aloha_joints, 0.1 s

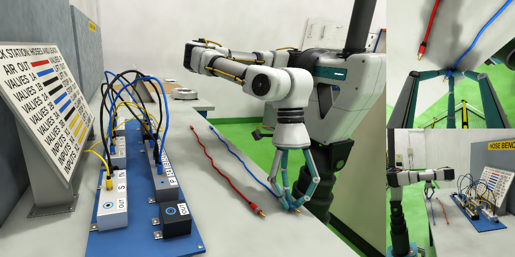R joints 99 8 -96 112 -92 68 97, 308 189 12, -3 27 -96, -99 -13 0, 8, tips 0 -15 199, 5 6 197, -6 6 197. Torso joints 281. Base. Camera 682 523 354, -29 -89 -35, -96 29 6
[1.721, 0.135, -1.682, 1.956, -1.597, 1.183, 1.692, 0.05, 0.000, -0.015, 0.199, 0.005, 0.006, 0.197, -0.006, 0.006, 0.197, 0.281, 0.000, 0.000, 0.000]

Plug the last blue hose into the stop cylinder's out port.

[1.618, 0.317, -1.658, 2.069, -1.690, 1.002, 1.633, 0.00, 0.000, 0.003, 0.193, 0.000, -0.007, 0.193, 0.000, -0.007, 0.193, 0.281, 0.000, 0.000, 0.000]
